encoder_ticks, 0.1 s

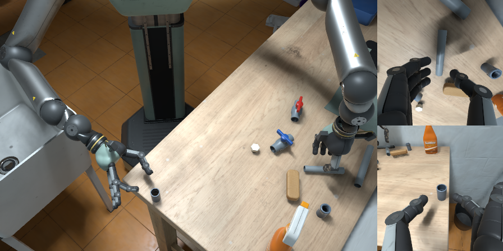R joints 29 42 -44 99 -28 -7 136, 637 -68 65, 57 72 -39, 79 -61 4, 46, tips 0 -33 145, 23 99 132, 0 31 147, -23 99 132. L joints 100 45 -118 57 -75 16 -86, 627 478 77, 2 1 -100, 99 -14 2, 36, tips 0 28 145, 23 -26 147, 0 -26 147, -23 -26 147. Torso joints 776. Camera 1068 32 940, -57 5 -82, 9 100 0
2382,2530,1550,3179,1727,1974,3599,46,0,-33,145,23,99,132,0,31,147,-23,99,132,3184,2559,708,2693,1196,2231,1072,36,0,28,145,23,-26,147,0,-26,147,-23,-26,147,776

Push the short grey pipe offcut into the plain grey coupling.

2384,2524,1548,3170,1728,1976,3594,46,0,-33,145,23,102,129,0,30,147,-23,102,129,3179,2551,704,2678,1194,2238,1066,36,0,28,145,23,-26,147,0,-26,147,-23,-26,147,776
